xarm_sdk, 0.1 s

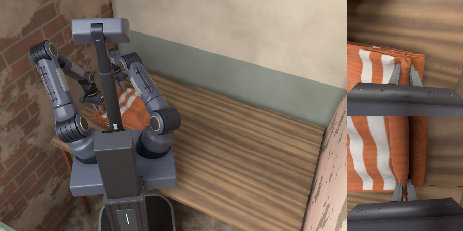R 583 15 85, -12 -19 -97, 53 82 -22, 9. L 398 137 83, -12 -19 -98, 53 82 -22, 21. Base. Camera -918 -135 1340, 70 -7 -71, -11 -99 0
right.set_servo_cartesian([583.1, 15.3, 84.6, -167.1, 0.1, 147.0])
right.set_gripper_position(68)
left.set_servo_cartesian([397.6, 137.0, 83.2, -167.3, 0.0, 147.3])
left.set_gripper_position(159)
base.move(0.0, 0.0, 0.0)

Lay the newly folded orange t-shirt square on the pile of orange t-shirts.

right.set_servo_cartesian([586.1, 19.2, 84.5, -169.2, 0.1, 147.0])
right.set_gripper_position(222)
left.set_servo_cartesian([399.0, 140.4, 83.8, -169.2, 0.2, 147.1])
left.set_gripper_position(242)
